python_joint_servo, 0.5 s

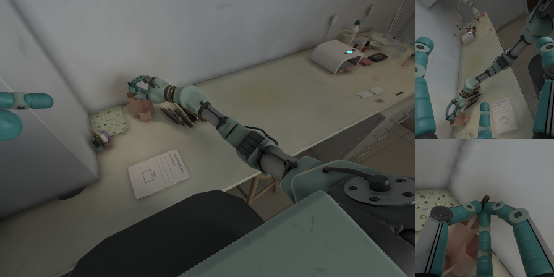R joints 44 16 -30 69 92 -29 47, 749 -65 144, 75 65 -7, 66 -75 0, 2, tips 0 -13 146, 6 3 146, -6 3 147. L joints 74 25 -7 133 -101 100 -100, 301 44 493, 2 -96 -26, -100 -1 -2, 142, tips 0 82 147, 71 -41 147, -71 -41 147. Torso joints 303. Head -28 51. Camera 94 -35 572, 55 -29 -78, -46 -89 0
right.servo_j([0.762, 0.285, -0.532, 1.207, 1.602, -0.512, 0.818])
right.gripper.move(0.002)
right.move_thumb(0.000, -0.013, 0.146)
right.move_index(0.006, 0.003, 0.146)
right.move_middle(-0.006, 0.003, 0.147)
left.servo_j([1.296, 0.430, -0.118, 2.330, -1.769, 1.747, -1.741])
left.gripper.move(0.142)
left.move_thumb(0.000, 0.082, 0.147)
left.move_index(0.071, -0.041, 0.147)
left.move_middle(-0.071, -0.041, 0.147)
torso.move(0.303)
head.move(-0.482, 0.891)

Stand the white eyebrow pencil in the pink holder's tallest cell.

right.servo_j([0.752, 0.284, -0.526, 1.203, 1.618, -0.512, 0.794])
right.gripper.move(0.000)
right.move_thumb(0.000, -0.010, 0.145)
right.move_index(0.002, 0.001, 0.144)
right.move_middle(-0.002, 0.001, 0.145)
